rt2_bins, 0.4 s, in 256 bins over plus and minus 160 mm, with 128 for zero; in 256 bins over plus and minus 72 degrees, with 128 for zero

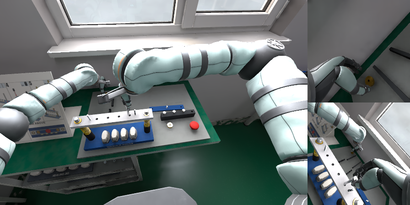R 428 26 231, -9 3 -100, 96 25 -8, 4, tips 13 31 105, 21 50 106, 5 44 105. L 706 180 61, 0 0 -100, -100 3 0, 44, tips 13 -11 105, 20 -67 105, 5 -67 105. Base. Head -9 41. Camera 151 -12 550, 64 -12 -76, -16 -99 2

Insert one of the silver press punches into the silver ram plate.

0 136 123 122 136 147 129 255 128 128 128 128 128 128 128 128 128 128 128 128 128 128 128 118 128 128 128 128 128 128 128 128 128 128 128 128 128 128
